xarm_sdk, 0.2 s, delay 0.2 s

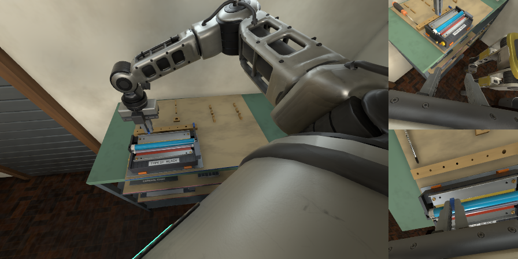R 452 -97 117, -1 0 -100, -51 -86 1, 8. L 340 237 235, 0 -70 -71, -100 -1 0, 48. Base. Head -38 51. Camera 100 -46 499, 50 -38 -78, -61 -79 0
right.set_servo_cartesian([451.6, -97.4, 116.7, 179.6, 0.1, -30.5])
right.set_gripper_position(60)
left.set_servo_cartesian([339.9, 237.1, 234.6, 179.9, -44.5, -89.6])
left.set_gripper_position(369)
base.move(0.0, 0.0, 0.0)
head.move(-37.6, 51.2)

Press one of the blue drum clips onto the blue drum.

right.set_servo_cartesian([458.4, -13.1, 105.2, 180.0, 0.1, -30.4])
right.set_gripper_position(0)
left.set_servo_cartesian([339.8, 237.1, 234.6, 179.9, -44.6, -89.6])
base.move(0.0, -0.1, 0.0)
